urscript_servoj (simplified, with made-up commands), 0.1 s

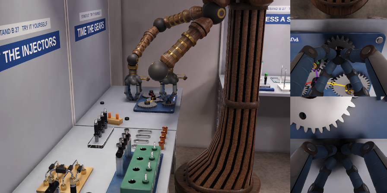R joints 34 76 -122 96 71 -61 25, 616 -131 18, 0 0 -100, 70 71 0, 22, tips 0 -19 178, 21 0 178, 0 22 178, -20 0 178. L joints 38 51 -118 127 43 -95 53, 350 4 67, 0 0 -100, -72 70 -1, 20, tips 0 19 177, 19 -1 177, -1 -21 177, -21 0 177. Torso joints 443. Base. Camera 162 2208 742, 15 -95 -29, -99 -15 0
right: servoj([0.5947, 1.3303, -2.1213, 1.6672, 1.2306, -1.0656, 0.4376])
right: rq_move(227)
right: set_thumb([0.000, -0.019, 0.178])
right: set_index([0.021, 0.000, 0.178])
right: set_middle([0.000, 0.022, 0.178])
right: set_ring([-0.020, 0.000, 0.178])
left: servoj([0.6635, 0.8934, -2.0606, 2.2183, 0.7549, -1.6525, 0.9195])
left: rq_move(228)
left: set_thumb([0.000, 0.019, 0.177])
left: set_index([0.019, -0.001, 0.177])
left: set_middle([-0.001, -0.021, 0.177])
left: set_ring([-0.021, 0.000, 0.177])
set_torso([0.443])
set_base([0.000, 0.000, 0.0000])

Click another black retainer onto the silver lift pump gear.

right: rq_move(246)
right: set_thumb([0.000, -0.005, 0.170])
right: set_index([0.003, 0.001, 0.168])
right: set_middle([0.000, 0.000, 0.166])
right: set_ring([-0.002, 0.000, 0.167])
left: servoj([0.6631, 0.8928, -2.0576, 2.2203, 0.7589, -1.6551, 0.9203])
left: rq_move(248)
left: set_thumb([0.000, -0.005, 0.162])
left: set_index([-0.013, 0.000, 0.154])
left: set_middle([0.000, 0.014, 0.154])
left: set_ring([0.013, 0.000, 0.155])
set_base([0.000, 0.000, -0.0002])
